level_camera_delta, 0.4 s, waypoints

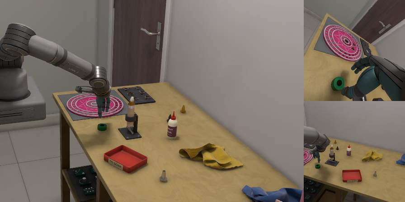R -144 743 1585, 0 100 0, 22 0 98, 48, tips 13 9 105, 21 69 105, 5 70 105. Base. Camera 1618, 3 39 92, 100 -7 0

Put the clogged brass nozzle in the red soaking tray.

R592377479500518500501t500500500i500500500m500500500 B500500500
